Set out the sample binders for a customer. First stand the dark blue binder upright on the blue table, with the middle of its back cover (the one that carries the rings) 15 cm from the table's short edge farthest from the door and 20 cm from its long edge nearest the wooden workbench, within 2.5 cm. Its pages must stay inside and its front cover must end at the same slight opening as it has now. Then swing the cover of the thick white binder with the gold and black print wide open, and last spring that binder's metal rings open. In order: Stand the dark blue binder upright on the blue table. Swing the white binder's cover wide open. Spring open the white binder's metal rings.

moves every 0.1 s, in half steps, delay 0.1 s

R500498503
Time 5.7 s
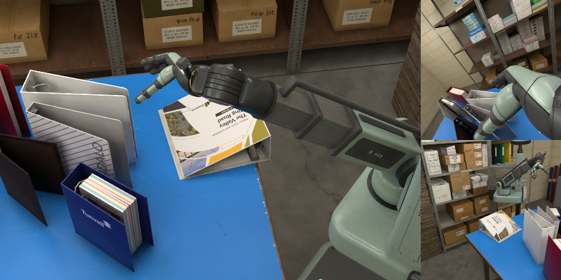C549 R461745501415552503506504600096t515488623i521606624m504606625r487607622e524735476

R499502502503498500500t500503501i500497501m500496500r500496500
R497508500510492498500t500507501i500493501m500493500r500493500
R495514496517486496500t500510501i500490501m500490500r500490500
R492522494524480494500t500511500i500490500m500489500r500490500
R489526491531474492500t500510500i500490500m500489500r500489500
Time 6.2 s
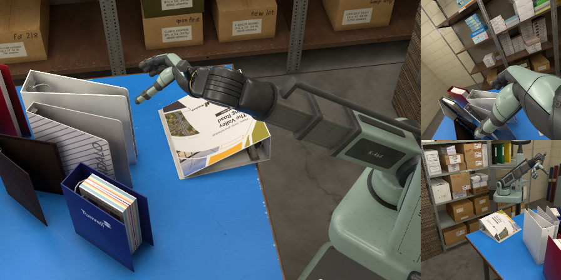C549 R460746501415553503503501600089t515495624i521598626m504600625r488600622e524736476

R488532490536470491500t500506501i500497500m500498500r500494500
R486534488539468491500t501519500i500490500m500494500r500496500
R486536488540468490500t500502500i500498500m500498500r500499500
R485536487540468490500t500507500i500496500m500497500
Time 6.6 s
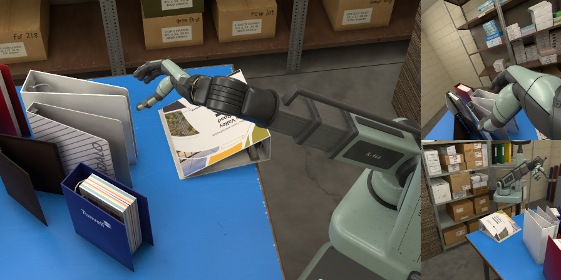C549 R459750499417556500489484598068t515507625i521589626m504591625r488590622e526743477

R485536487540468490500t499492500i500503500
R486536486540466490500
R486536486539466491500t500495499
R488536487539466491500
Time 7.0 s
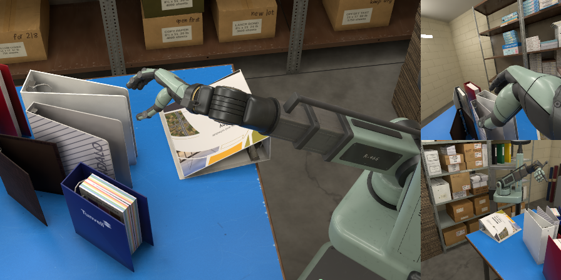C549 R456756497421561499471464589066t515507625i521588626m504588625r488589622e528750479

R488536487539468491500
R486536488540468490500
R486536486540468490500
R486534486540466490500
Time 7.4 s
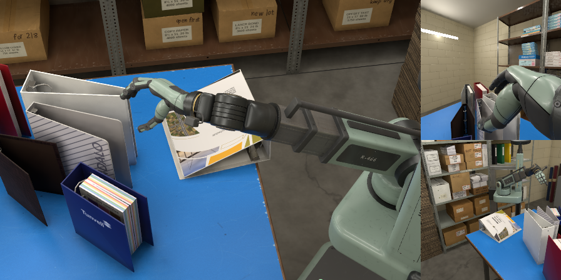C549 R454762494424565499455449573068t515506624i521588626m504588625r488589622e529756481

R486536486540466490500
R486534486539466491500
R485536487539466491500
R486536486539466491500
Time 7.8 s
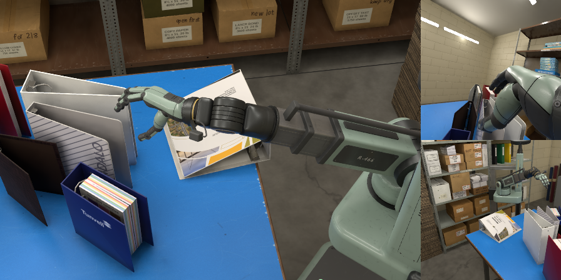C549 R452768491428570500441438552068t515506624i521588626m504588625r488589622e529761484

R486536486540468490500
R486536486540468490500
R486536486540468490500
R486536486540466490500
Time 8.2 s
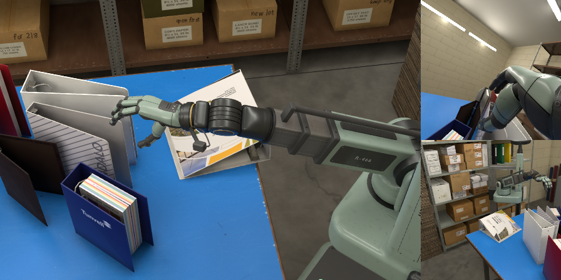C549 R450774489432573503430433527068t515506624i521588626m504588625r488589622e528765486

R486534486540466490500
R486536486540466490500
R486536486540466490500
R486536486540466490500
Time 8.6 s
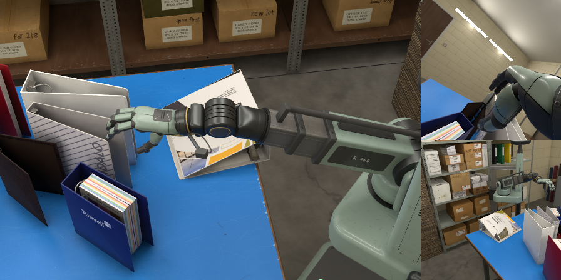C549 R448779486435575507424435500068t515506624i521588626m504588625r488589622e526768488

R486536486540466490500
R484536484540466490500
R484538484542466491500
R486536483542466491500
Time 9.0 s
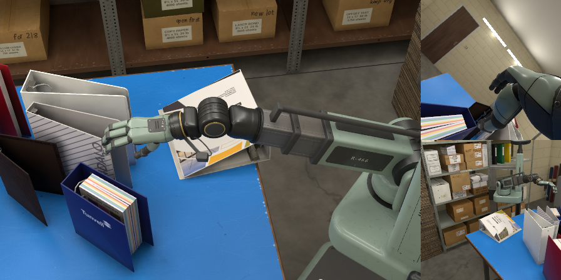C549 R446785484437577513423442473068t515506624i521588626m504588625r488589622e522770490

R487536484540466490500
R487536484540468490500
R486538486540468490500
R486538486540466490500
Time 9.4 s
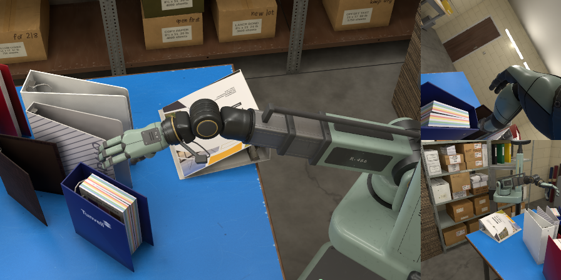C549 R444791481438577518428454448068t515506624i521588626m504588625r488589622e518771491

R486538486540466490500
R488534487537468490500
R489532485533470492500
R492526488529476493500
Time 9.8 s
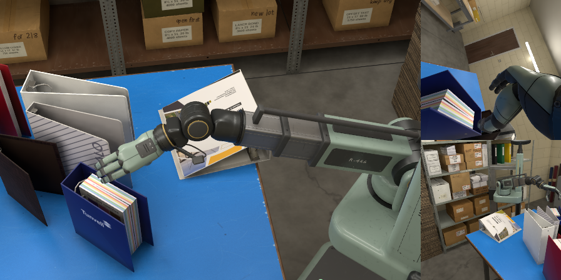C549 R442797479439575524437471428068t515506624i521588626m504588625r488589622e513772490

R492522491524480494500
R495514496517486496500
hold
hold
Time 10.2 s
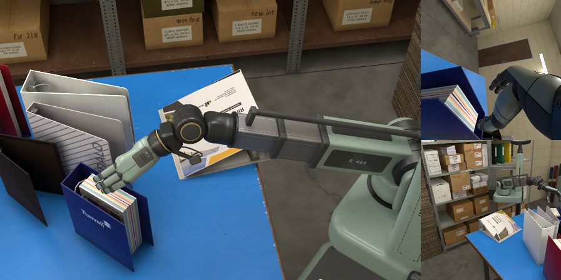C549 R440801477438574527445484418068t515506624i521588626m504588625r488589622e509772489

hold
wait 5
R500496503
hold
hold
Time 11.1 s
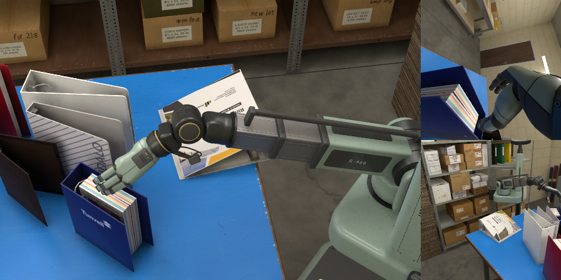C549 R440801477438573528446486417068t515506624i521588626m504588625r488589622e508772489

hold
R499502504
R494514510
R486528517
R475548523
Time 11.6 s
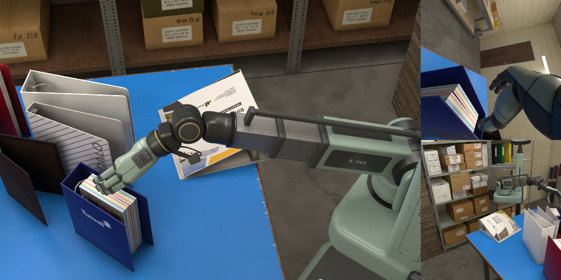C549 R440801477438573528446486417068t515506624i521588626m504588625r488589622e508772490

R470562527
R468572528
R472574524
R478572520
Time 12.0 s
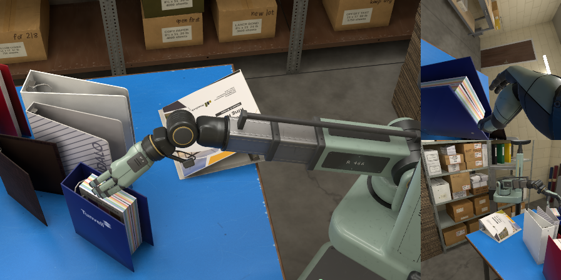C549 R436810481438573527446486417068t515506624i521588626m504588625r488589622e505779492

R484566516
R488558514
R494550510
R496532507
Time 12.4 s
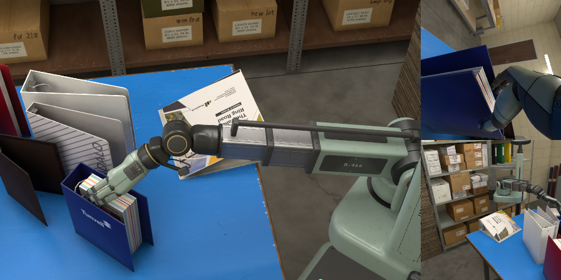C549 R433821483438573527446486417068t515506624i521588626m504588625r488589622e502788494

hold
hold
hold
hold
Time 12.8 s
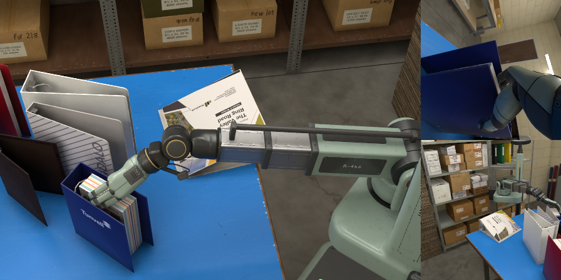C549 R432825484438573528446486417068t515506624i521588626m504588625r488589622e501791495

Rt500505500i500497500m500497500r500497500
Rt500508500i500494500m500493500r500493500
Rt500511500i500491500m500490500r500490500
Rt500512500i500490500m500501500r500501500
Rt500500501i500497500m500499500r500500499
Rt500508499i500498499m500497499r500499500
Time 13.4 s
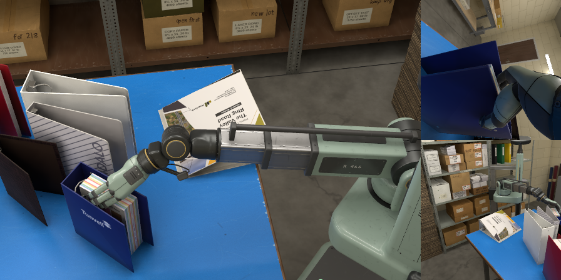C549 R432825483438573528446486417056t515512624i521581626m504584626r487585622e501791495

Rt501520497i500490499m500492499r500497500
Rt503534492i499482497m500489498r500495500
Rt503535491i499481497m500489498r500495500
Rt503536490i499479496m500487497r500494500
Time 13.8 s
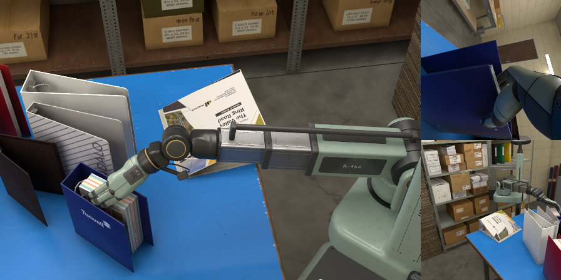C549 R432825484438573528446486417052t515514624i521581625m504583625r487586622e501791495

hold
Rr501494500
Rm501487498
hold
hold
Rt503536490
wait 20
Rt504536490
hold
hold
hold
hold
hold
Rm500487498
hold
hold
hold
hold
hold
hold
hold
hold
Ri500480497
Rt503536490
hold
Rm500487497
hold
hold
hold
hold
hold
hold
hold
R503484500
R507466495
R519444487500502500500r500495499
